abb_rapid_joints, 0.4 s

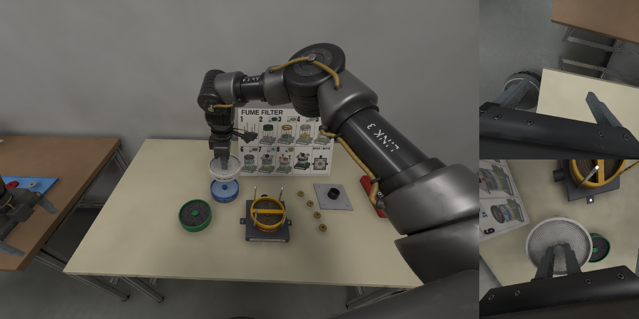R joints 103 1 -119 66 -69 24 -99, 615 -82 1031, -1 0 -100, -96 27 1, 20. L joints 108 57 -122 96 -72 8 21, 501 470 1012, 0 0 -100, 96 -28 0, 110. Torso joints 820. Base. Camera 130 -18 1520, 70 -17 -69, -24 -97 0
T_ROB_R: MoveAbsJ [103.0,1.2,-119.0,65.7,-68.8,24.0,-98.6], vmax, fine, tool0;
T_ROB_R: g_MoveTo 20.3;
T_ROB_L: MoveAbsJ [108.4,56.7,-122.1,95.7,-72.5,8.0,21.0], vmax, fine, tool0;
T_ROB_L: g_MoveTo 110.0;
Set_torso [820.3];
Set_base [0.0,0.0,0.0];

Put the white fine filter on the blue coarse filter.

T_ROB_R: MoveAbsJ [94.1,-2.7,-123.4,56.2,-63.2,21.5,-101.2], vmax, fine, tool0;
T_ROB_R: g_MoveTo 12.1;
T_ROB_L: MoveAbsJ [108.3,56.8,-122.2,95.7,-72.5,8.1,20.9], vmax, fine, tool0;
